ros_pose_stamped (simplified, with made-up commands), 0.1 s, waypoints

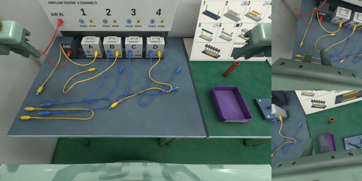R 465 -344 212, 34 0 -94, 0 -100 0, 26. L 468 338 214, 34 0 -94, -1 -100 0, 26. Base. Head 0 59. Camera 154 0 507, 52 0 -86, 0 -100 0
right_pose: {position: {x: 0.4651, y: -0.3439, z: 0.2117}, orientation: {x: -0.985, y: 0.002, z: -0.175, w: 0.000}}
right_gripper: {position: 0.0258}
left_pose: {position: {x: 0.4679, y: 0.3382, z: 0.2136}, orientation: {x: 0.985, y: -0.004, z: 0.171, w: 0.001}}
left_gripper: {position: 0.0258}
base: {forward: 0.0000, left: 0.0000, turn_left: 0.000}
head: {pan: 0.002, tilt: 1.030}

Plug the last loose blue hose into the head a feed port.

right_pose: {position: {x: 0.4658, y: -0.3440, z: 0.2114}, orientation: {x: -0.985, y: -0.001, z: -0.172, w: 0.003}}
left_pose: {position: {x: 0.4682, y: 0.3384, z: 0.2136}, orientation: {x: 0.985, y: -0.002, z: 0.171, w: 0.001}}
base: {forward: -0.0181, left: -0.0387, turn_left: 0.000}
head: {pan: 0.011, tilt: 1.022}
